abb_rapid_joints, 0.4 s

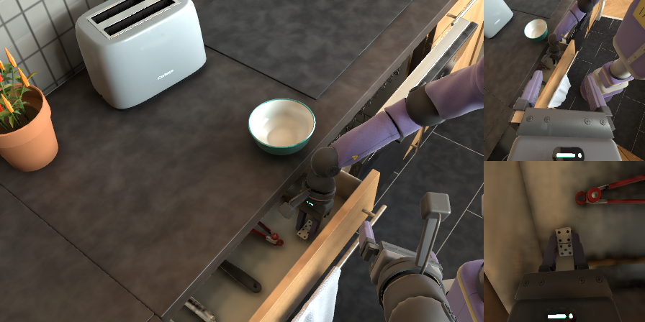R joints 18 35 -34 70 -124 50 -39, 354 -208 770, 26 27 -93, 71 -70 0, 23. L joints 53 45 -24 114 -62 88 -57, 295 69 1180, -16 -84 -52, -89 35 -28, 68. Torso joints 444. Camera 477 398 1792, 0 -62 -78, -99 10 -8
T_ROB_R: MoveAbsJ [18.0,35.3,-34.2,69.6,-124.3,50.2,-38.6], vmax, fine, tool0;
T_ROB_R: g_MoveTo 22.6;
T_ROB_L: MoveAbsJ [53.4,45.1,-23.7,113.7,-61.6,88.3,-56.9], vmax, fine, tool0;
T_ROB_L: g_MoveTo 68.0;
Set_torso [444.3];

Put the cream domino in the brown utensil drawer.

T_ROB_R: MoveAbsJ [18.6,33.9,-34.7,66.1,-123.6,48.6,-40.8], vmax, fine, tool0;
T_ROB_R: g_MoveTo 33.6;
